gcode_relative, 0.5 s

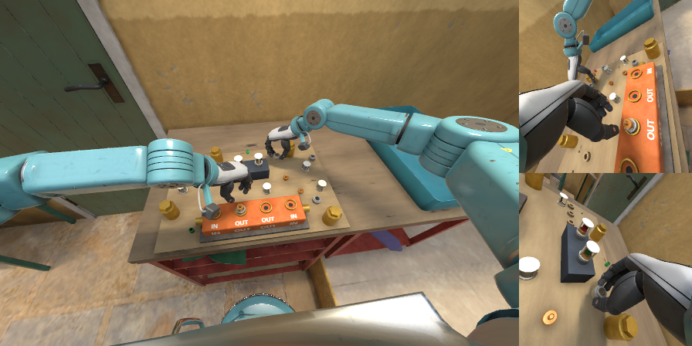R 607 -135 76, 0 0 -100, 63 78 0, 22, tips 15 27 124, 24 64 126, 6 64 125. L 418 17 132, 0 0 -100, -66 75 0, 28, tips 15 -26 125, 24 -68 125, 6 -69 125. Base. Head -8 51. Camera 159 -10 536, 62 -8 -78, -13 -99 0

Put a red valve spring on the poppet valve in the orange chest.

T1 G91 G1 X-75.8 Y26.9 Z37.6 A-0.1 B-0.4 C-1.6 S7.3
T1 M100 (index) -0.3 -1.8 0.3
T2 G91 G1 X102.6 Y13.6 Z11.3 A0.3 B-0.3 C18.8 S21.3
T2 M100 (thumb) 0.1 -0.1 0.5
T2 M100 (index) 0.1 0.8 0.0
T2 M100 (middle) 1.0 -0.1 0.0
